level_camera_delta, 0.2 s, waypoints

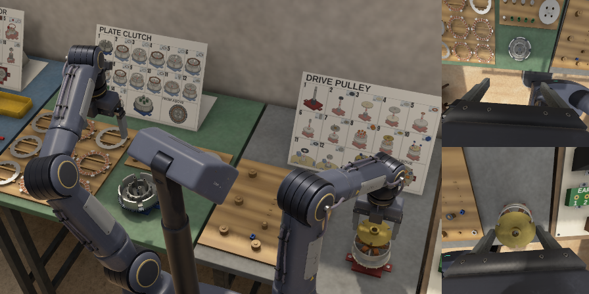R 319 1284 994, 0 100 0, 93 0 -36, 88. L -373 1076 1198, 0 100 0, 93 0 -37, 110. Base. Camera 1432, -4 70 72, 100 6 0

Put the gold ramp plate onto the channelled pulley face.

R500513500500498500490 L500500500 B500500500
